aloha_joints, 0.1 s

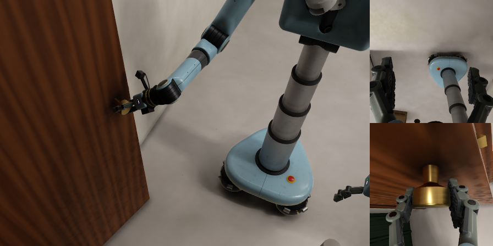R joints 18 20 75 -32 -78 -62, 506 -580 970, 19 -79 -59, -81 21 -54, 52. L joints 53 0 62 0 -115 0, 614 241 1106, 0 0 -100, 0 -100 0, 104. Torso joints 607. Camera 1131 -18 1934, -55 -26 -79, -43 90 0
[0.931, 0.000, 1.082, -0.001, -2.009, 0.000, 1.00, 0.311, 0.356, 1.317, -0.566, -1.354, -1.083, 0.50, 0.607]

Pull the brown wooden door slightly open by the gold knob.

[0.932, 0.000, 1.080, 0.000, -2.008, 0.000, 1.00, 0.433, 0.266, 1.209, -0.615, -1.483, -1.177, 0.40, 0.607]
